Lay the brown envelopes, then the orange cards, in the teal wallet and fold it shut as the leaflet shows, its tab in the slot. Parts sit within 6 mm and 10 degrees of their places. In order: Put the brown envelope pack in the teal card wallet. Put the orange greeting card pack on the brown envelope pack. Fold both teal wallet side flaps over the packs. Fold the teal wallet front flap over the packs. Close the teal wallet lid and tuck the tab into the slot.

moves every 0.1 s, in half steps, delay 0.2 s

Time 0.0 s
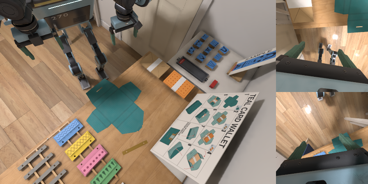C566 R414631347499600499586501551110e339590335 L493641382500600500414500449110e534599446

hold
B501499501
B505495504
B510490507
B514484511
B519480515
B523476518
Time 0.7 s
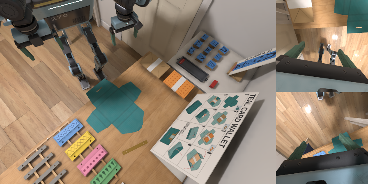C566 R414631345499600499585501552110e340590331 L493641380500600499414500448110e534599445

B526472520
B529469522
B532467524
B534466526
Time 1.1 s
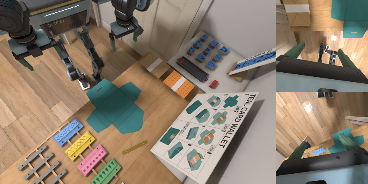C566 R416631333499600499583501556110e343590315 L493641372500600500417500444110e530599438

B535464527
B535464527
B534464527
B533466526
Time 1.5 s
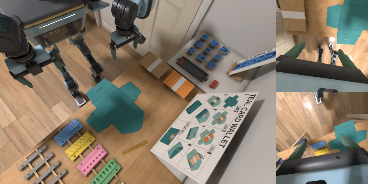C566 R421631315499600499578501562110e349590291 L494641359500600500422500438110e527599429

B531467524
B529470522
B526473520
B523476518
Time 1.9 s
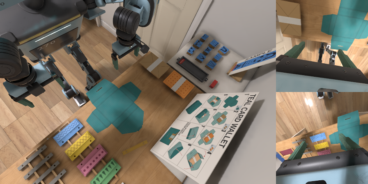C566 R427631297499600499573501568110e357590268 L497641347500600500427500432110e523599419

B519480515
B514485511
B509490507
B505495504
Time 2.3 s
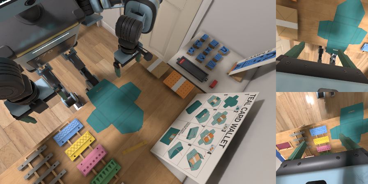C566 R432631284499600499569501572110e364590252 L499641338500600500431500428110e522599412

hold
hold
hold
hold
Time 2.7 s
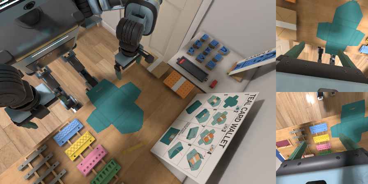C566 R434631281499600499568501573110e366590248 L500641336500600500432500427110e521599410

hold
hold
hold
L470496481492490519500
L438490456482478538500
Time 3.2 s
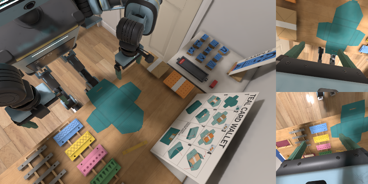C566 R434631282499600499568501573110e366590248 L500641337500600500432500427110e521599410

L417476435476464558500
L413456421474454572500e507530492
L422434412476446578500e506526495
L439416406479442582500e504524493
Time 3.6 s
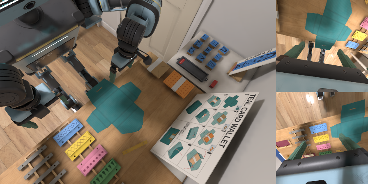C566 R434631282499600499568501573110e366590248 L488638328476596487447476419110e522602408

L461404407485440583500
L488398409487440584500
L515394410491440583500
L539392414493442584500
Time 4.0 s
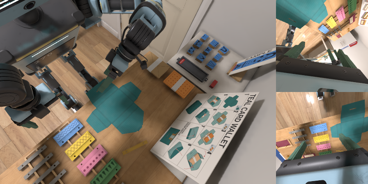C566 R433631282499600499568501573110e366590248 L475621309439566457507450414110e523607406

L564396419495442584500e502510499
L585404427496444582500
L605414438498444583500
L621426445497444585500
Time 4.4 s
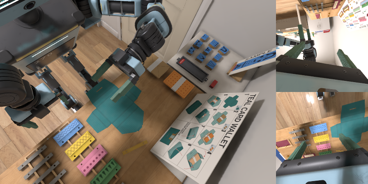C566 R434631281499600499568501573110e366590248 L481599291436524427567471432110e523611404

L639440456497444585500
L650454466497446585500
L661472480497446585500
R506504506502500499496 L665490494497446585500
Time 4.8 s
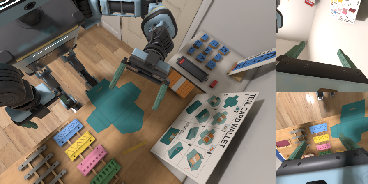C566 R434631282499600499568501573110e366590248 L506583279466492406591522465110e523610404

R538518533512500489500 L669508509497446585500
R574532560521500479492e540520498 L667526521497446587500
R591538573527500475500e551526499 L661546534495444586500e480442496
R592538576527500475495e550532501 L650560543496444582500e480448490
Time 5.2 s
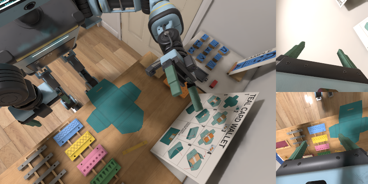C566 R437632285503600503568496573106e368591248 L540580276512484402566575497110e521601405

R585536572527500475500e548536500 L630572552495446578500e479454485
R580534566526500477496e546538501 L610572558495448572500e478458483
R577532563524500476500e545540503 L593580564496450568500e484474485
R578532566524500476500e546542506 L581588571496450568500e500504492
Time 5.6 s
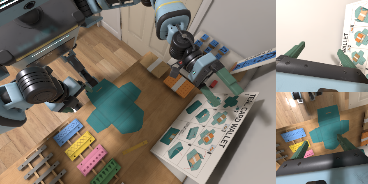C566 R456641300520595522565470570097e379597248 L572593284554503416509599509110e517590404

R582532569525500474495e548546508 L568600579497446572500e517540499
R587534572527500475500e552554514 L552616589497442579500e520552502
R589536573527500473496e555562517 L532622595498440581500e514538496
R591536573527500473500e556566523 L508614592500440577500e507522490
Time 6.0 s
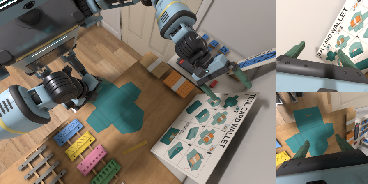C566 R473647315536585539558447563088e389606250 L590611299572534440456590499110e518591402

R591536573529502473495e558570530 L485606590502438576500
R591534573529502473500e556574536 L466598590504438576500
R589534573527500473496e554580543 L446588588508438578500
R589534573528500471500e555586554 L428574587512438579500
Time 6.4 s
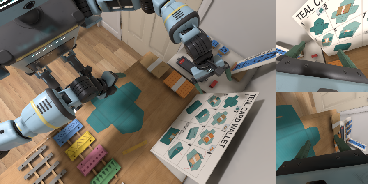C566 R492655331550567555546426549079e402620255 L593636319560575471420552469110e520598401

R588534575528500471495e550592563 L420556576513444573500
R587536572527502473500 L433534555512456556500
R574530560523502478500 L454514534508472536500
R541518531512502487500 L477504514505488518500
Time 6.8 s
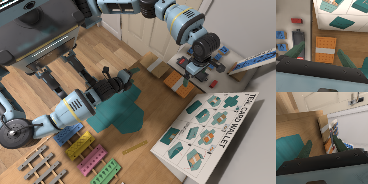C566 R511662347561543567529410532070e414638266 L579653337516599495424509436110e521603399

hold
R501498498
hold
R506506508 L501508502
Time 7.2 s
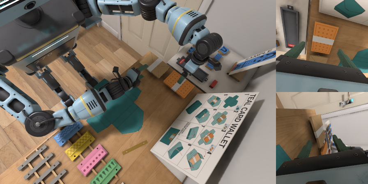C566 R521666355565529570520404522070e419650277 L573654341500600500432500427110e521604398

R522518525500498500500 L498522499
R532526539 L494534498500498500500
R535526542500498500500 L494540498
R534520540 L493540496
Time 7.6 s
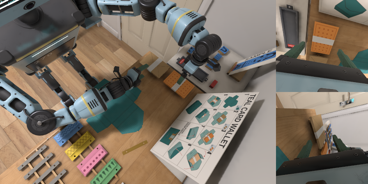C566 R523667357565529570520404522070e420652280 L572656341500600500432500427110e521605399

R531514535 L493540496
R525508528 L494532498
R514502515 L496518499
hold
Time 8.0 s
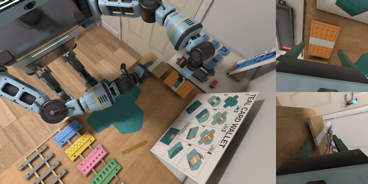C566 R530671365564529571519404522070e426655292 L571665340500600500432500426110e522609400

hold
R498500499500500500460 L500500500
R500500500500500500460
R500500500500500500460
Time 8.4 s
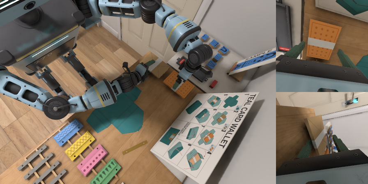C566 R532672367564529571519404522070e427655295 L570667340500600500432500426110e522610401

R500500500500500500460
R500500500500500500467
hold
hold
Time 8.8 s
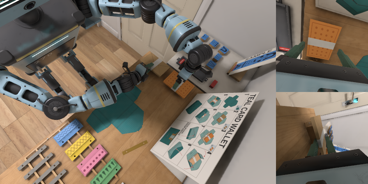C566 R532672367564529571519404522019e427655295 L570667340500600500432500426110e523610401

hold
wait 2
R492470491
R486442483499502502500
R484444478499508504500e502426446
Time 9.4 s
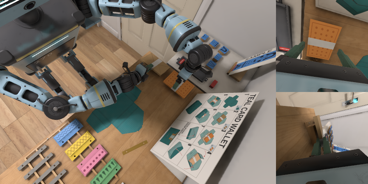C566 R532672367564529571520404522010e427655295 L570667340500600500432500426110e523610401

R483468480496512505500e501416450
R485478481496512507500e501410461
R484480483498512508500e504398474
R484486483497514510500e501404484
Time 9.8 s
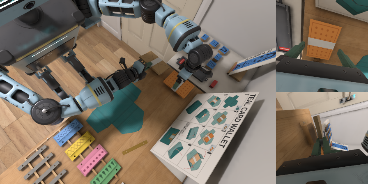C566 R529662363567532567523405522010e427641285 L570667340500600500432500426110e522610401

R484492485497514510500e495434488
R486498485499512510500e493480488
R486496483498512508500e492508485
R486496485498514508500e490510484
